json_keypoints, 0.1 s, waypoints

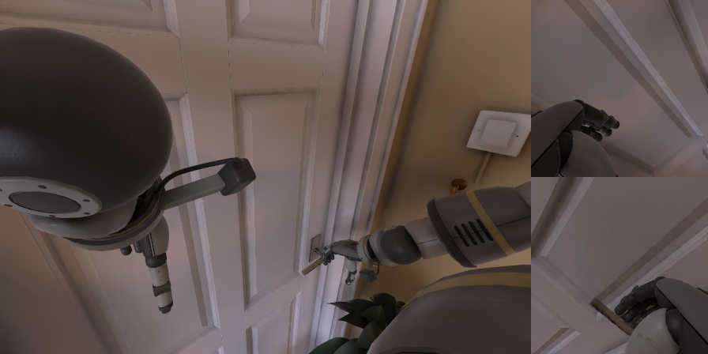R 377 -446 974, 10 0 -99, 99 0 10, 57, tips 13 4 104, 18 74 105, 3 74 105, -10 74 103, -23 76 91. L 361 -54 1242, 0 0 -100, -100 0 0, 81, tips 13 10 103, 18 -89 104, 3 -90 105, -11 -90 102, -24 -88 86. Camera 140 -53 1440, 74 -52 -42, -57 -82 0
{"right": {"points": [364.9, -446.1, 1093.6, 338.9, -446.4, 970.2, 415.7, -446.3, 978.2], "thumb": [12.9, 4.3, 104.5], "index": [17.9, 73.9, 105.3], "middle": [3.4, 74.4, 105.1], "ring": [-10.2, 74.5, 102.6], "little": [-22.8, 76.2, 91.3]}, "left": {"points": [360.9, -54.3, 1362.1, 310.6, -54.4, 1242.1, 411.2, -54.4, 1242.1], "thumb": [12.6, 10.3, 103.3], "index": [17.7, -89.0, 104.3], "middle": [3.3, -89.5, 105.3], "ring": [-10.6, -90.1, 102.1], "little": [-23.6, -87.9, 85.7]}}

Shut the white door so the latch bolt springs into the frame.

{"done": true}
